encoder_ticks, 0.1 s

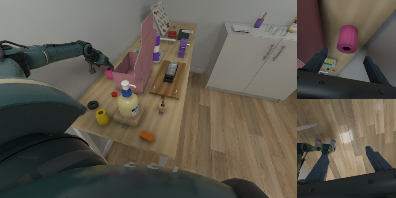R joints 99 74 -90 115 -84 97 25, 388 -341 228, -1 0 -100, 28 -96 0, 84. L joints 71 80 -88 65 88 -37 9, 509 674 111, 56 22 -80, -36 93 1, 82. Torso joints 388. Base. Head 35 46. Camera 95 47 538, 57 40 -72, 58 -81 0
3173,2892,1023,3357,1093,3152,2335,84,2858,2957,1049,2786,3051,1624,2151,82,388,0,0,2048,2452,2569

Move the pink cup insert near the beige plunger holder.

3177,2892,1026,3356,1097,3158,2335,84,2926,2936,939,2756,3089,1659,2149,82,385,0,0,2048,2450,2569
